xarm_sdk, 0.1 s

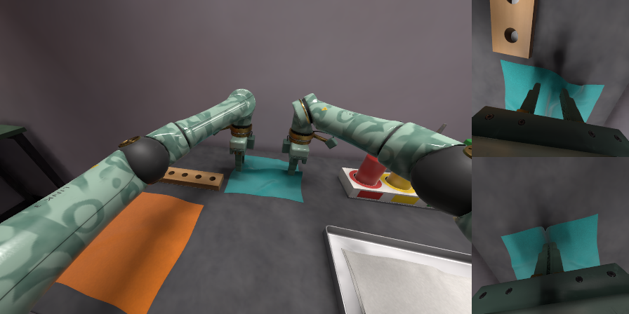R 677 -87 887, 0 0 -100, -100 4 0, 2. L 675 92 891, -1 0 -100, 100 -3 -1, 39. Base. Camera 226 17 1234, 81 16 -57, 20 -98 0
right.set_servo_cartesian([676.8, -87.2, 886.5, -179.9, 0.2, -92.2])
right.set_gripper_position(17)
left.set_servo_cartesian([674.6, 91.9, 891.5, -179.4, 0.0, 88.3])
left.set_gripper_position(302)
base.move(0.0, 0.0, 0.0)

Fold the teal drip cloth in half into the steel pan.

right.set_servo_cartesian([676.7, -87.3, 886.4, -180.0, 0.3, -92.2])
right.set_gripper_position(0)
left.set_servo_cartesian([679.8, 84.6, 895.7, -179.5, -0.2, 88.3])
left.set_gripper_position(341)
base.move(-0.1, 0.0, 0.0)
